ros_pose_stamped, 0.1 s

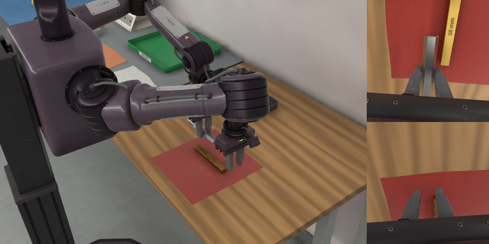R 438 -204 49, 0 1 -100, -100 -7 0, 26. L 440 -27 56, 0 0 -100, -100 -7 0, 21. Base. Camera -127 -984 909, 37 72 -59, 87 -49 -5
right_pose: {position: {x: 0.4381, y: -0.2040, z: 0.0489}, orientation: {x: -0.733, y: 0.680, z: 0.003, w: 0.003}}
right_gripper: {position: 0.0256}
left_pose: {position: {x: 0.4400, y: -0.0268, z: 0.0565}, orientation: {x: -0.732, y: 0.681, z: 0.001, w: 0.001}}
left_gripper: {position: 0.0212}
base: {forward: 0.0000, left: 0.0000, turn_left: 0.000}

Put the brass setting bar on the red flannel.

right_pose: {position: {x: 0.4692, y: -0.2470, z: 0.0506}, orientation: {x: -0.733, y: 0.680, z: 0.001, w: 0.001}}
left_pose: {position: {x: 0.4435, y: -0.0717, z: 0.0512}, orientation: {x: -0.732, y: 0.682, z: -0.002, w: 0.001}}
left_gripper: {position: 0.0000}
